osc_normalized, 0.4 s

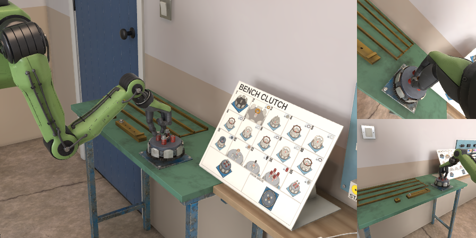R 507 -136 98, 3 -6 -100, 99 16 2, 7, tips 15 31 124, 15 62 125, 7 44 74, -10 40 66. Base. Camera -259 -1571 844, 47 79 -40, 86 -51 1

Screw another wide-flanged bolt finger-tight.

[0.000, 0.000, 0.000, 0.012, -0.001, -0.013, 0.96, -0.002, 0.029, 0.000, -0.001, -0.031, -0.002, 0.000, 0.000, 0.000, 0.000, 0.000, 0.000, 0.000, 0.000, 0.000]
